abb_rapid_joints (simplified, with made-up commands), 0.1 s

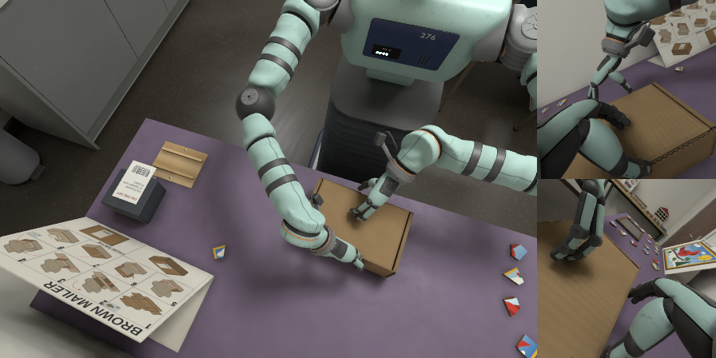R joints 82 30 -64 60 123 -72 -24, 590 -4 73, -5 0 -100, 13 99 0, 81, tips 13 -10 103, 18 89 104, 3 90 105. L joints 80 49 -78 127 57 -81 136, 450 3 98, 0 -42 -91, -100 2 -1, 55, tips 13 -7 105, 18 -72 105, 4 -76 104. Torso joints 210. Base. Camera 768 -76 850, -36 -19 -91, -34 94 -6
T_ROB_R: MoveAbsJ [81.8,30.1,-64.2,60.2,123.3,-71.7,-24.3], v10, fine, tool0;
T_ROB_R: g_MoveTo 80.6;
T_ROB_R: Set_thumb [13.2,-10.4,103.1];
T_ROB_R: Set_index [18.3,89.3,104.1];
T_ROB_R: Set_middle [3.2,89.6,105.5];
T_ROB_L: MoveAbsJ [80.3,48.7,-78.2,126.6,56.9,-80.9,136.3], v10, fine, tool0;
T_ROB_L: g_MoveTo 54.7;
T_ROB_L: Set_thumb [12.7,-6.8,104.6];
T_ROB_L: Set_index [17.9,-72.2,105.5];
T_ROB_L: Set_middle [3.6,-76.0,104.5];
Set_torso [210.2];
Set_base [0.0,0.0,0.0];

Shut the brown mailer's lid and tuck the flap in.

T_ROB_R: MoveAbsJ [81.9,30.1,-64.2,60.1,123.3,-71.7,-24.3], v10, fine, tool0;
T_ROB_R: Set_thumb [14.0,-9.4,103.1];
T_ROB_R: Set_index [17.3,89.4,104.1];
T_ROB_R: Set_middle [3.3,89.0,105.3];
T_ROB_L: MoveAbsJ [80.5,48.8,-78.1,125.0,59.8,-78.7,134.4], v80, fine, tool0;
T_ROB_L: g_MoveTo 61.6;
T_ROB_L: Set_thumb [12.7,-1.8,104.6];
T_ROB_L: Set_index [17.9,-75.7,105.5];
T_ROB_L: Set_middle [3.4,-76.3,105.5];
